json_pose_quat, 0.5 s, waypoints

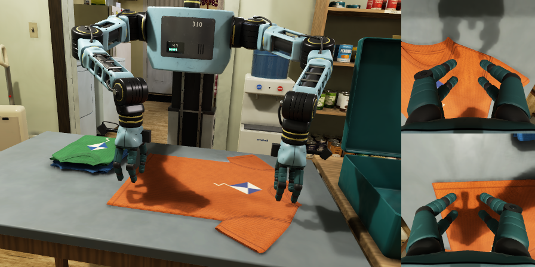R 534 -58 60, -1 0 -100, -100 3 1, 40, tips 19 -28 131, 19 28 131, -19 28 131, -19 -28 131. L 536 350 59, 0 0 -100, 100 -2 0, 39, tips 19 28 131, 19 -28 131, -19 -28 131, -19 28 131. Base. Camera 1241 210 413, -95 -12 -30, -14 99 6
{"right": {"position": [0.534, -0.058, 0.060], "rotation": [0.002, 0.697, -0.717, -0.002], "gripper": 0.040, "thumb": [0.019, -0.028, 0.131], "index": [0.019, 0.028, 0.131], "middle": [-0.019, 0.028, 0.131], "ring": [-0.019, -0.028, 0.131]}, "left": {"position": [0.536, 0.350, 0.059], "rotation": [0.000, 0.716, 0.698, -0.001], "gripper": 0.039, "thumb": [0.019, 0.028, 0.131], "index": [0.019, -0.028, 0.131], "middle": [-0.019, -0.028, 0.131], "ring": [-0.019, 0.028, 0.131]}, "base": [0.000, 0.000, 0.000]}

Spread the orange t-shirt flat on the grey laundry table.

{"right": {"position": [0.534, -0.058, 0.042], "rotation": [-0.001, 0.702, -0.712, 0.001], "index": [0.019, 0.029, 0.131], "middle": [-0.019, 0.029, 0.131], "ring": [-0.019, -0.029, 0.131]}, "left": {"position": [0.536, 0.350, 0.041], "rotation": [0.001, 0.711, 0.703, 0.000], "gripper": 0.040}}
